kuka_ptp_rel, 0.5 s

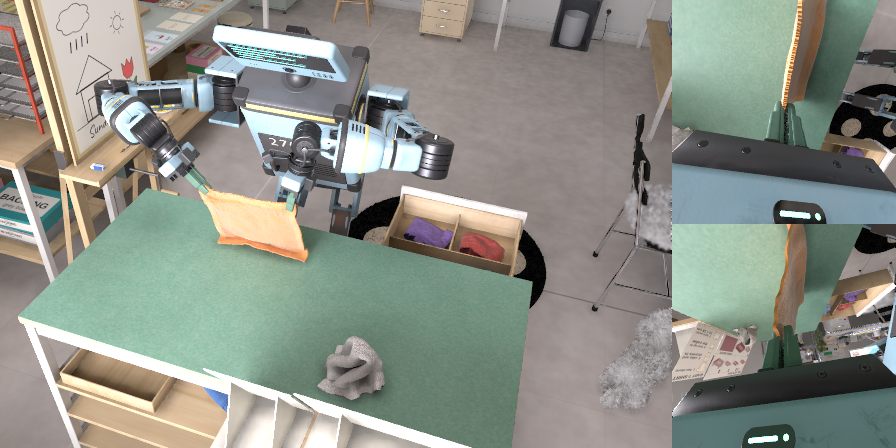R joints 121 64 -83 120 -58 60 -38, 435 -156 1027, 1 71 -70, -100 2 1, 3. L joints 134 36 -87 111 109 -85 -16, 442 91 1036, 0 -20 -98, -100 4 -1, 3. Torso joints 387. Base. Camera 1663 538 2019, -75 -20 -63, -28 96 4

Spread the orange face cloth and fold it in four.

R: PTP_REL {A1 -5.66, A2 -6.57, A3 -1.10, A4 -12.93, A5 -1.09, A6 -0.12, A7 -9.16}
R: GRIP(0.2)
L: PTP_REL {A1 -4.97, A2 -3.60, A3 -3.54, A4 -11.67, A5 -4.33, A6 2.97, A7 -9.20}
L: GRIP(0.5)
